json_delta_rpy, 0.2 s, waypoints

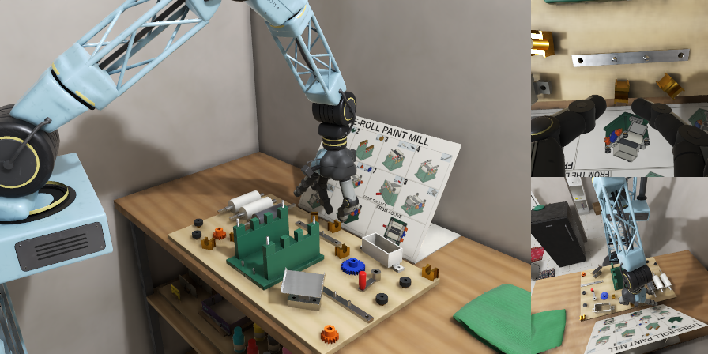R 756 53 78, 1 0 -100, -10 99 0, 30, tips 0 -28 176, 30 125 157, 0 25 178, -30 125 157. Base. Camera 84 -971 720, 39 83 -41, 89 -45 -6

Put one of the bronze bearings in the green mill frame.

{"arm": {"position": {"x": 0.0, "y": 1.0, "z": -10.2}, "rotation": {"roll": 0.2, "pitch": 0.1, "yaw": -0.5}, "grip": 0.20, "thumb": {"thumb_x": 0.0, "thumb_y": -0.5, "thumb_z": 0.3}, "index": {"index_x": 0.0, "index_y": -0.6, "index_z": -0.5}, "middle": {"middle_x": 0.0, "middle_y": 1.5, "middle_z": 0.3}, "ring": {"ring_x": 0.0, "ring_y": -0.6, "ring_z": -0.5}}, "base": {"forward": 0.8, "left": 0.0, "turn_left": 0.0}}
